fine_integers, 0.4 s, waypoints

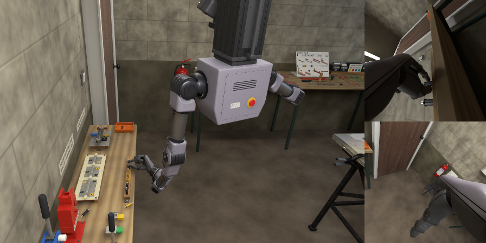R 454 -396 1216, 0 0 -100, 100 0 0, 96, tips 15 -12 123, 26 105 124, 5 106 125, -16 106 122, -40 102 103. L 358 372 893, 32 94 13, -86 34 -38, 3, tips 15 -33 124, 21 -57 126, 5 -44 68, -12 -41 60, -27 -39 54. Base. Camera -965 788 1892, 77 -43 -46, -46 -88 5
45430,-39586,121637,22215,22209,-3,9600,1500,-1204,12306,2592,10542,12444,500,10633,12532,-1610,10618,12174,-3972,10202,10319,35780,37165,89256,-10791,10134,6959,274,1501,-3295,12418,2130,-5700,12567,500,-4439,6755,-1154,-4117,5977,-2744,-3904,5447,0,0,0

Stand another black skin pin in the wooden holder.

45422,-39587,121634,22217,22210,-4,9600,1499,-1202,12307,2591,10540,12445,500,10631,12533,-1610,10615,12175,-3972,10200,10319,35367,36240,89657,-10788,10114,6958,706,1495,-2928,12413,2136,-6061,12553,500,-4437,6626,-1173,-4145,5908,-2744,-3903,5317,-2,0,-1
